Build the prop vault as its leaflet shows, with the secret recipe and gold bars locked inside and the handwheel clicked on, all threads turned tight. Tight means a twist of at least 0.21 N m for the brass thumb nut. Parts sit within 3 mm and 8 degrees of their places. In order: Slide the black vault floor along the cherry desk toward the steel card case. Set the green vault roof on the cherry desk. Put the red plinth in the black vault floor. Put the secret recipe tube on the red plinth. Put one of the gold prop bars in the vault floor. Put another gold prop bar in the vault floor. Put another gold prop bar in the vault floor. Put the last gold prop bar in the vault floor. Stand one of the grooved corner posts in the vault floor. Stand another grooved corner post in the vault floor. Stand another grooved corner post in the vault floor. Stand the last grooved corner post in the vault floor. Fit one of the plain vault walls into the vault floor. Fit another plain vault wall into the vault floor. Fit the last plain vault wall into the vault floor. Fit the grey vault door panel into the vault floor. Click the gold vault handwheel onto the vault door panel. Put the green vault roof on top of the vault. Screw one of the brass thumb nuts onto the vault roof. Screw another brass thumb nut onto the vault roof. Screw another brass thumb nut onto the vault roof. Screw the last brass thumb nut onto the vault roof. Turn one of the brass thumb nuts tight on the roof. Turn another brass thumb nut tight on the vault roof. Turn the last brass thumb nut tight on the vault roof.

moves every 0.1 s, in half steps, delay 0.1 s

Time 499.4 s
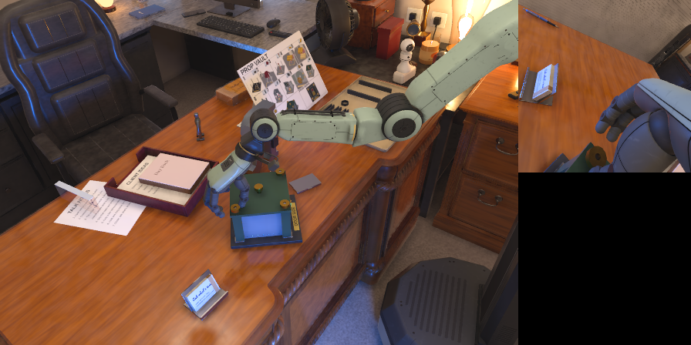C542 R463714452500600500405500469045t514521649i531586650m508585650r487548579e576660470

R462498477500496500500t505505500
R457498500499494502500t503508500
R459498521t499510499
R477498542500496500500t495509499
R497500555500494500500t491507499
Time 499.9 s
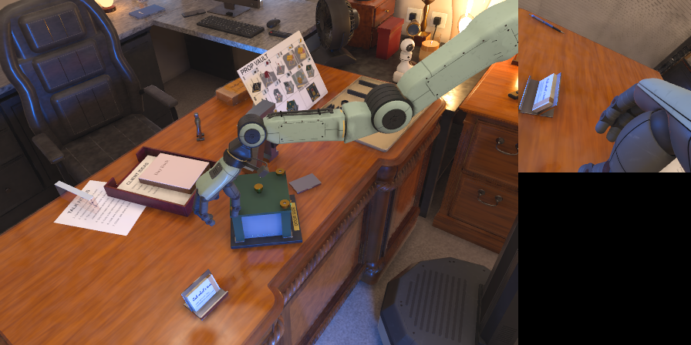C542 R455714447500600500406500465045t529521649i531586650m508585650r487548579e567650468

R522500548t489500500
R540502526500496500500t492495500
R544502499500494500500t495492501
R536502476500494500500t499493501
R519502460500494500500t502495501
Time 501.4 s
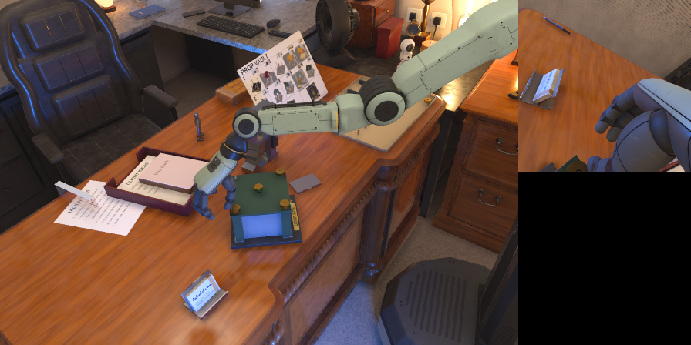C542 R456714454500600500412500453032t519534647i531586650m508585650r487548579e566649472

R547502489500496500500t499493501
R535504489t502494501
R519504499501498498500t503497501
R507502504t503500500
Rt503502500
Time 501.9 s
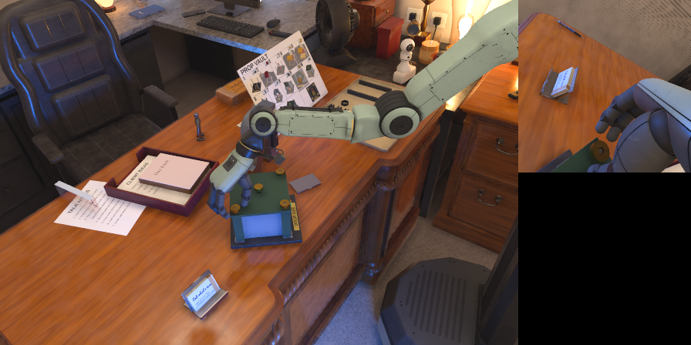C542 R466715453499600500413500450042t517524649i531586650m508585650r487548579e576660473

Rt502502500
R500500500t502503500i500498500m500499500
Rt501505500i500495500m500495500
Rt500505500i500495500
Rt500504500i500495500m500495500
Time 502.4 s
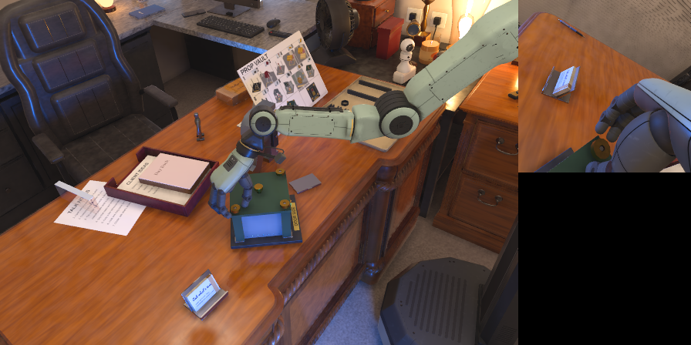C542 R466715454500600500413500450037t520527649i531584650m508584650r487548579e576660473

Rt500504500i500495500m500495500
Rt500504500i500495500m500495500
Rt500504500i500495500m500495500
Rt500505500i500495500m500495500
Rt500505500i500495500m500495500
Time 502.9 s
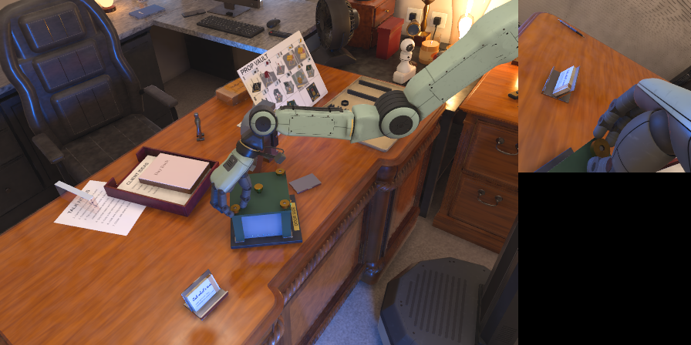C542 R466715454500600500413500450023t520533649i531576650m508576650r487548579e576660473

Rt500501500i500499500m500499500
R501502503t501511497i499495498m500496498r500500499
Rt502521493i498490496m500491495r500500496
Rt502529490i497486495m499487494
Rt502527490r500500496
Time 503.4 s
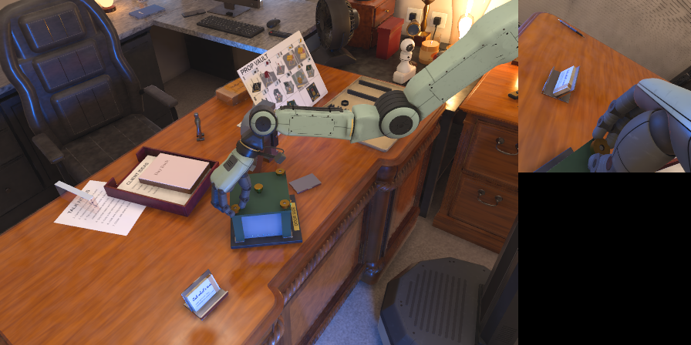C542 R466715454500600500413500450017t520537648i531573650m508573649r487548577e576660473

Rt502527490i497485495m499487494r500500497
Rr500500497
Rr500501497
R499500502500502500500r500501497
R497500501500512500500
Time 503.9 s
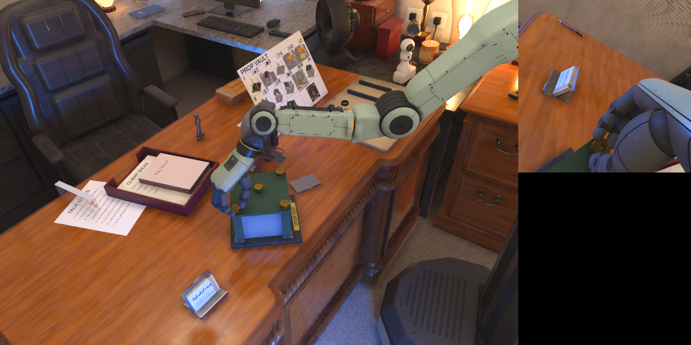C542 R466715454500600500413500450016t519538648i530573650m507573649r487549572e576660473

R497500501500524500500r500501497
R499500502500532500500
R499500502502536501500
R498500504502538501500t506527490m500486494r500501498
R498500504500536500500
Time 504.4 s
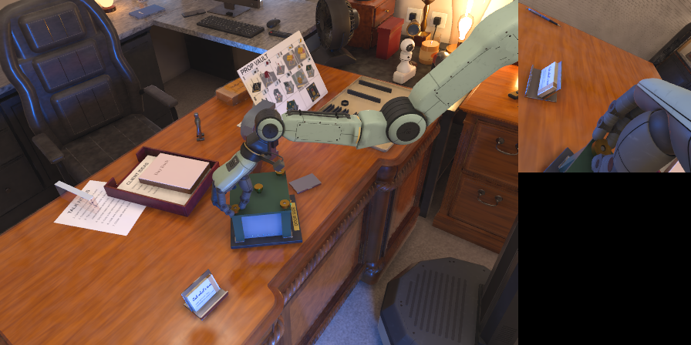C542 R466715453500600500404500473016t515537648i531572650m508573649r487550569e579663470

R498500504500532500500t509527491r500501499
R498500504502526501500
R498500504503516499500t511528490
hold
R498500504500502500500
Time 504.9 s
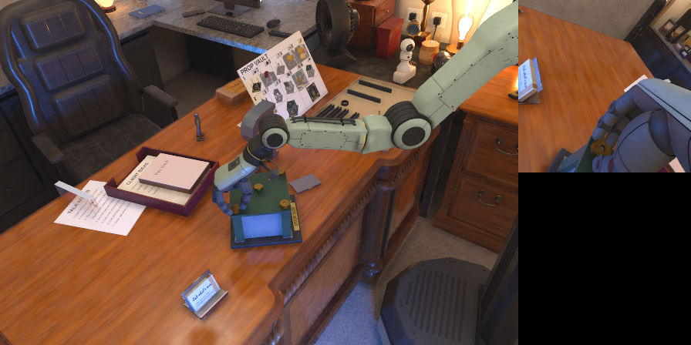C542 R466715454500600500400500495016t514537648i531572650m509573649r487551567e581665467

Rt512528490
R500500500t509522494i498489497m499489496
R500500500t503507499i499496499m499496499
Rt499500500i500500499m500501500
Rt499500500i500501500
Rt500500499i500501500m500501500
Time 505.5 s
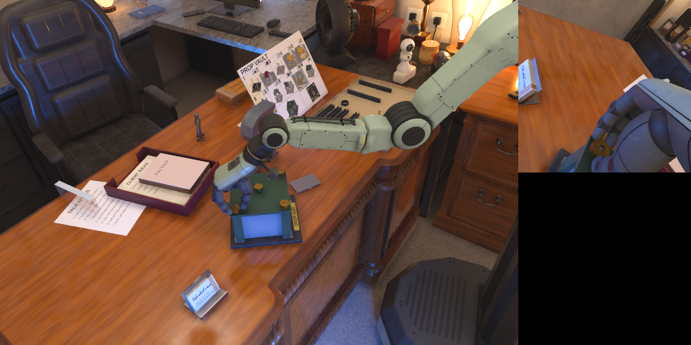C542 R466715454500600500400500495019t514535648i531573650m509574650r487551567e581665467

Rt500499500i500501500m500501500
Rt501497500i500502500m500503500
Rt502494500i500508500m500508500r500499504
Rt504491500i500509500m500509500r500497507
Rt505492500m500506500r500497508
Rt505494500r500499507
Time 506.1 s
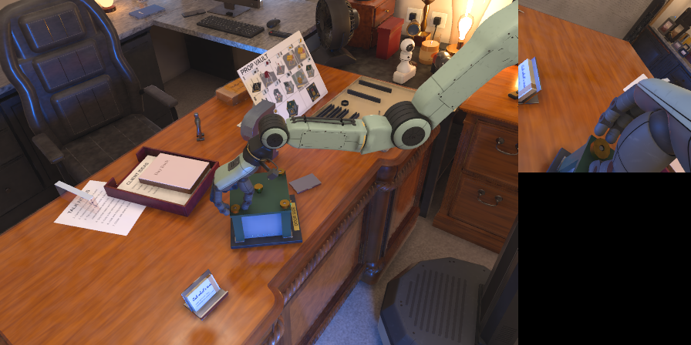C542 R466715454500600500400500495035t517528648i531582650m509583650r487549572e581665467

Rt503498500r500500505
R500498500t501501501r500500504
R500486500t499503501m499500500
R500474500t499504500
R500470500
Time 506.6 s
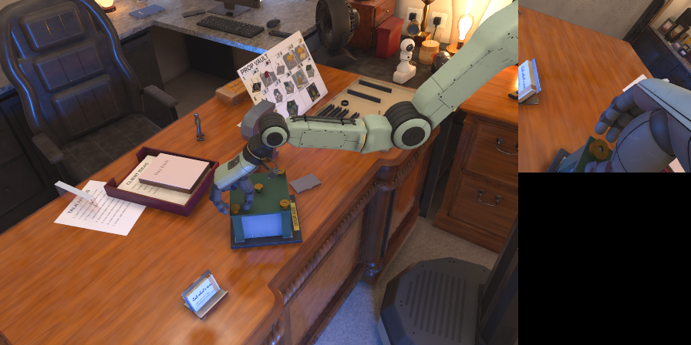C542 R466713454500600500400500495038t520526649i531584650m508584650r487548580e581665467

R500474500
R500484500
hold
hold
hold
hold
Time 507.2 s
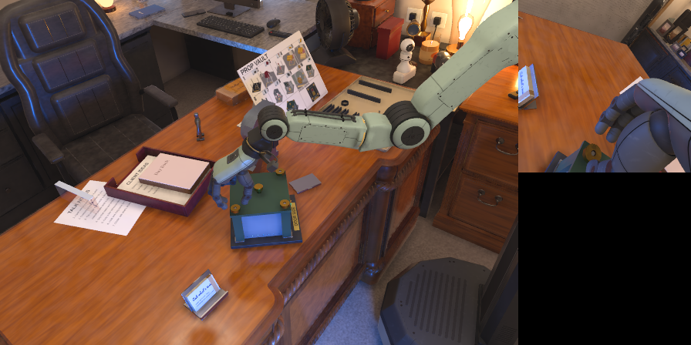C542 R466709454500600500400500495036t520529648i531584650m508584650r487548580e581665467

Rt500495501i499506501m500495497
Rt499483503i496519503m499480484
Rt500472502i493531501m499472464
Rt501469499i492532497m500477453
Rt501474496i493522495m501489459
Rt500484497i495511497m501497481
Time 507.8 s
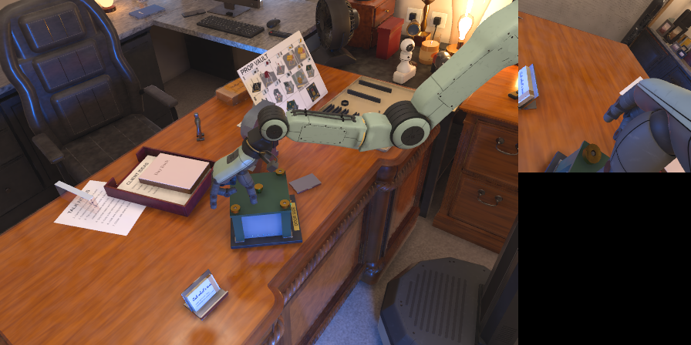C542 R466709454500600500400500495069t520498650i523618650m507554606r487548580e581664467

Rm501498492
Rm500500496
Rm500500496
hold
R501500503t500501500i500499500
R512500511500504500500
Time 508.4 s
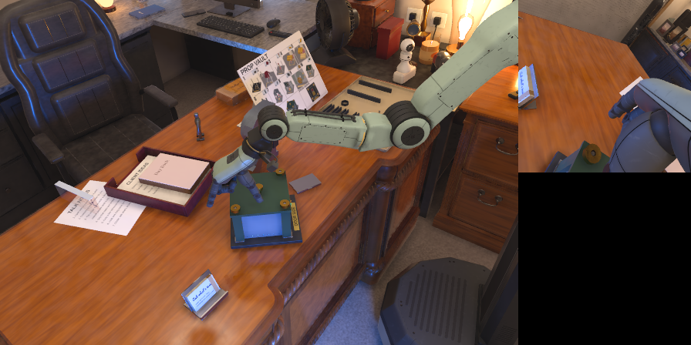C542 R466709454500600500400500495083t520487647i519625648m508553590r487548580e581664467

R526500523500510500500t500503501i500497501
R543500542500516500500t500501501i500499501
R561502556500520500500t500503501i500497501
R571502566500524500500
R576502570501526498500t500502500
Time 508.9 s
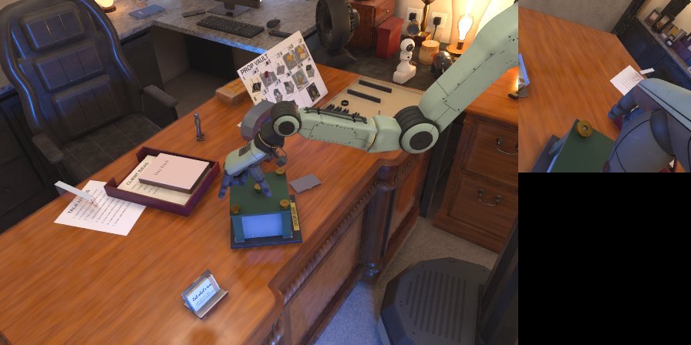C542 R475709462499600500400499506079t520489648i520622649m508552590r487548580e590671470

R577504571501528498500t499500500i500502499
R576504573501528498500t500505502i500497501m500500498r500500499
R578502574499526497500t500499500i500503499m500500499r499500500
R578502574499528497500t500502500i500501499r500500501
R577504571502528496500t500503500m500500501r500500501
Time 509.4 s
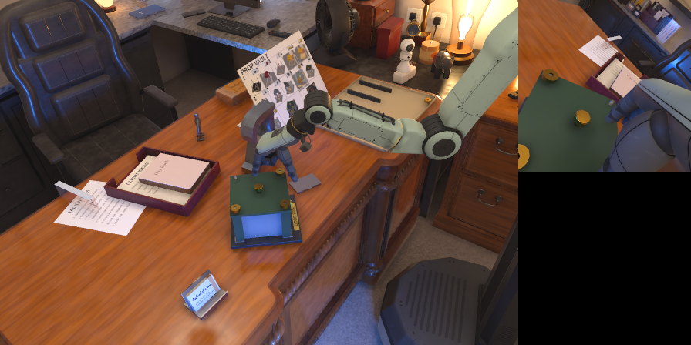C542 R497709482499600499405499531072t519493649i520616651m508552589r487548579e608681474

R579504572502528496500i500497500
R579502572501528498500t500503500i500498500
R576502573501526498500t500503500i500497500
R576504573501526498500
R576504573501528498500t500503499i500497499
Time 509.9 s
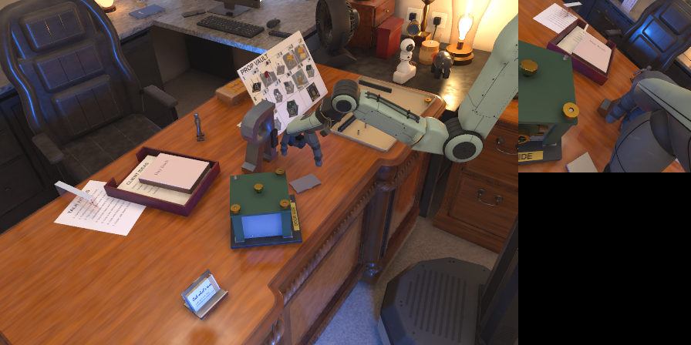C542 R518710501499600500416500555067t520497649i520614650m508552590r487548580e625687476

R579502572501528498500
R577502571501528498500t500503500i500497500
R576502573501528498500t500503500i500496500
R578502574501528498500t500509501i500490501m500500498r500500498
R578502574501528498500t500503500i500498500m501500500r500500499
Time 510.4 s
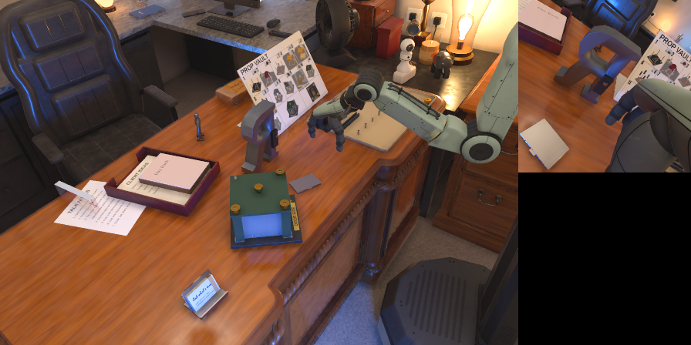C542 R540710521499600499433500574060t520501649i520609650m508552590r487548580e638689476

R577504571502528496500t500504500i500496500m500500499
R577504571502528496500t500510500i500489500m500500498r500501498
R576502573503528499500t500501500i500498500m500500501r500500501
R578502574503526499500t500501500i500499500
R578502574501526498500t500499500i500504500m500500502
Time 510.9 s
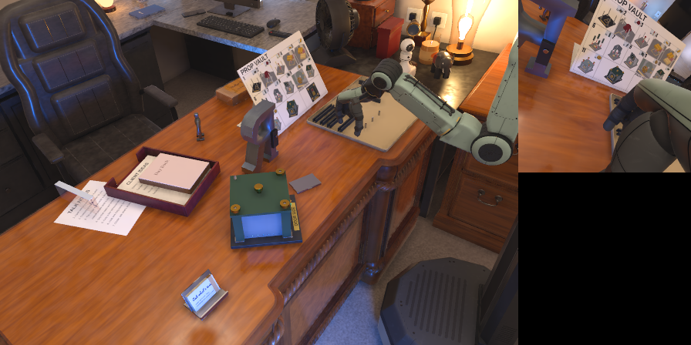C542 R562711540499600500455500589044t520512649i520597650m508553588r487549578e646689474

R578502574501528498500
R578502574501528498500t500500499i500499500
R578502574501528498500t500503500
R576502573502528496500t500506500i500495500m500500499r500500499
R576502573504528497500t500502500i499500500m499500500r500501500
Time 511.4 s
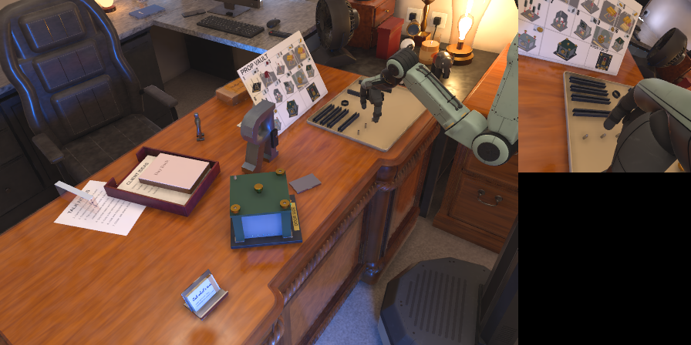C542 R583711560499600499479501598047t520510649i520600650m508552590r487548580e647689473

R577502576503528499500t500503500i500497500m499500500r500501500
R577502576501528498500t500504500i500495500m500500499r500500499
R578502574501528498500t500512499i501487499m501500496r500500497
R576502573501528498500t500501500i500499500m501500500r500499500
R576502573502528496500t500502500i499500500m500500502
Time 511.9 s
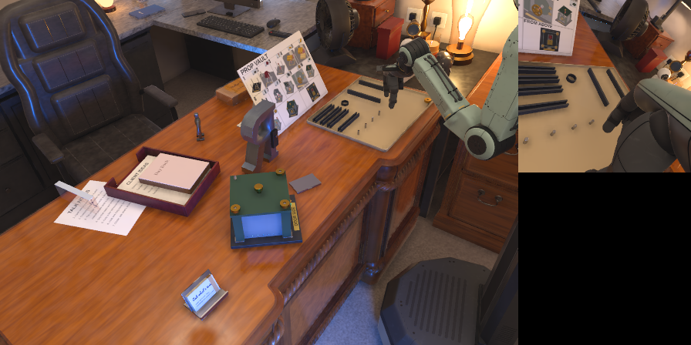C542 R605712579499600499505501600035t520518649i520593650m508553588r487549578e644689479

R578502574502528496500
R578502574503528499500i500497500
R578504574503528499500t500501500
R578508574501528498500t500508499i501491499m500500498r500501498
R576510575501526498500t500503500i500497500m500501500r500500501
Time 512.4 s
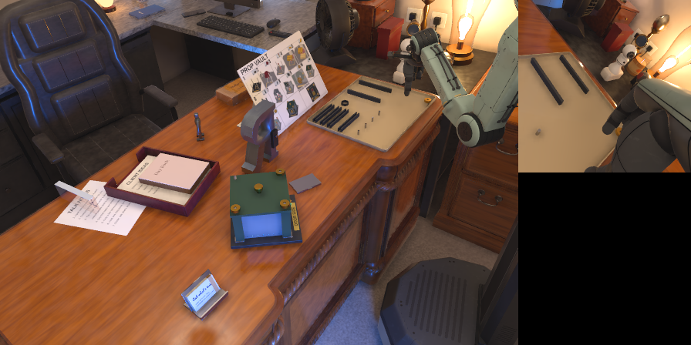C542 R626713599499600500531501595032t520520649i520591650m508552590r487548579e642687491

R576514575501526498500t500503500i500496500m500500499r500500501
R576520573501528498500t500510498i501489498m500500498r500500498
R575526572502528496500t500502500i500498500m500500501r500501500
R570538568504524497500t500502500i500498500m500500501
R564548562503522499500t500503500i500497500m500500498r500500498
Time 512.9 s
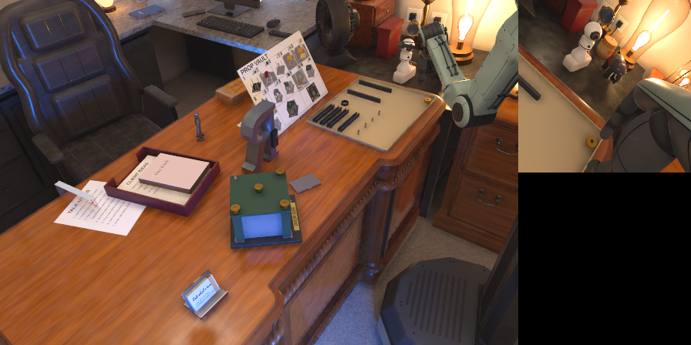C542 R648718618499600499554501584017t520530648i521580649m508552587r487549578e644683508

R550554545503518499500t500499500i500501500m500500501r500499501
R531554531503512499500i499502500
R515546515r500500502
R504536505501502498500t500499501
R499530502
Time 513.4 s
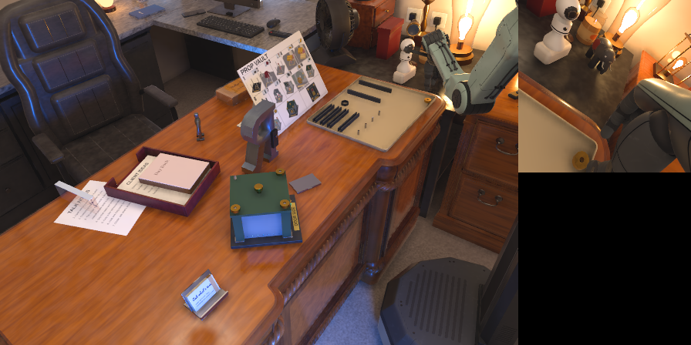C542 R659731628499600499565501576021t520528648i520584650m508552589r487548580e646679517

R499524502
R500516500
R500506500
hold
hold
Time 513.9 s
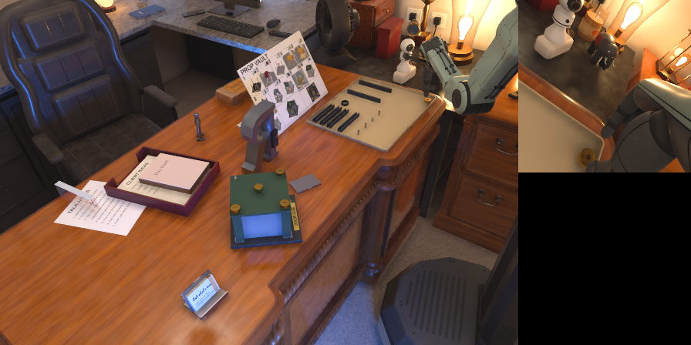C542 R659737629500600500565500576021t520528649i520584650m508552590r487548580e646679517

R499512497
R497528494501500498500
R497538494
R499538497
R500532500
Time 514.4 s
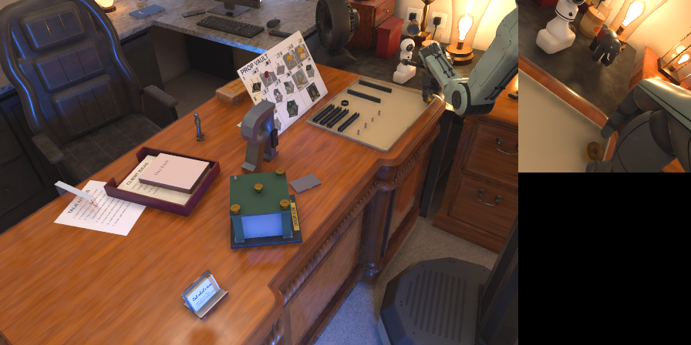C542 R659743628501600500565500576021t520528649i520584650m508552590r487548580e646680516

R500522500
R498512499
hold
hold
Rt500503500
Rt500506500i500496501
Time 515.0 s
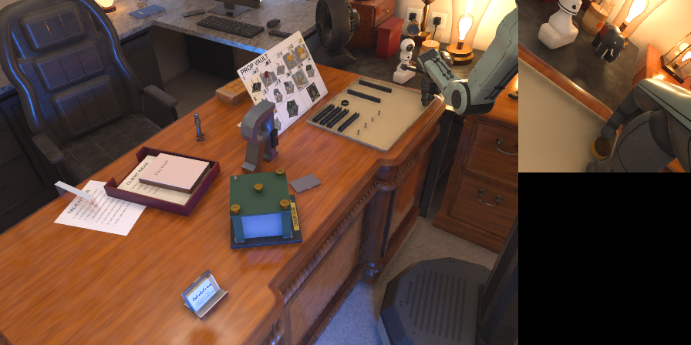C542 R659747628501600500565500576021t519528649i520584650m508552590r487548580e646679516

hold
Rt500506500i501495500
Rt500505500i501493500
Rt500504500i501492500
Rt500502500i500497500
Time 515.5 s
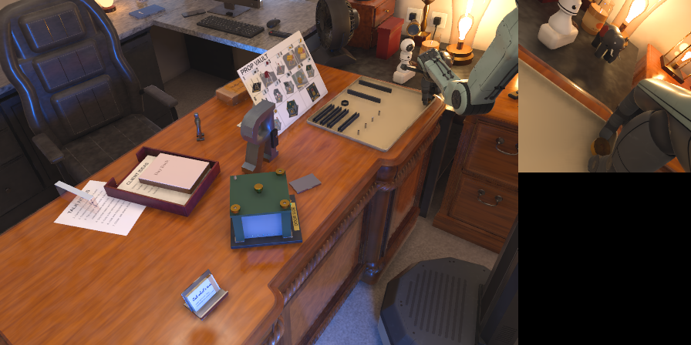C542 R659747628501600500565499576012t520535649i520580651m508552590r487548580e646679516

Rt500505499i501493498m500500499r500500499
Rt501510497i502489496m500500496r500500497
R501502498t501513496i502485496r500500496
Rt501511497i502488497m500500496
Rt500510497i501490497m500500496r500500497
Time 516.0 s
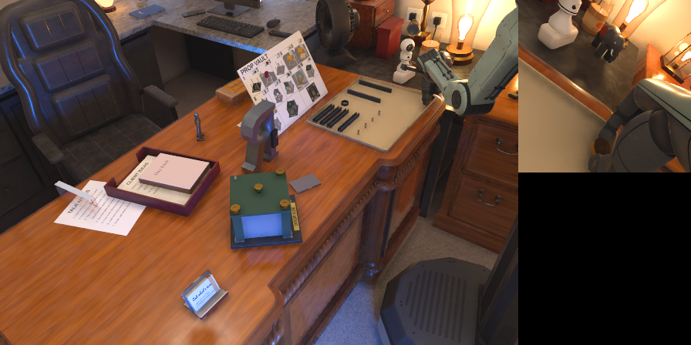C542 R659747628501600500565499576009t520536649i521578650m508553586r487549576e646679516

Rt500508498i501492498m500500496r500500497
Rt500505499i500495499m500500496r500500497
Rm500500496r500501497
Rt501507498i501494498r500501497
R491500500t501509498i501493498m500501497r500501497
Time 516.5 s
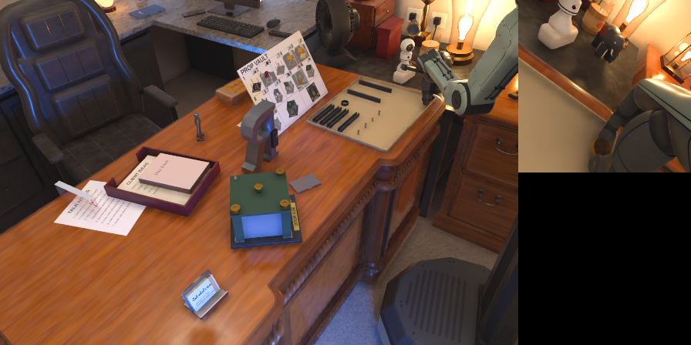C542 R659747628501600500565499576010t519536649i521578650m508553580r487549572e646679516

R482500499t501506498i501494498r500501498
R475500500
R478498499
R487498500499500502500t500506499m500500501
hold
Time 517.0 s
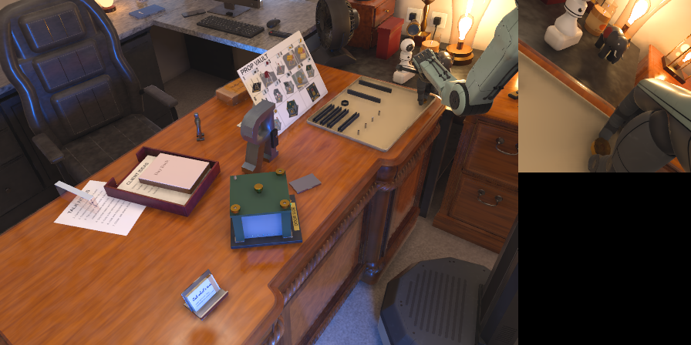C542 R654747628501600500565499576011t520536648i521578650m508554578r487550569e644679516

hold
hold
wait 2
Rt500503499i500497499
Rt500499500i500499500
Ri500501500
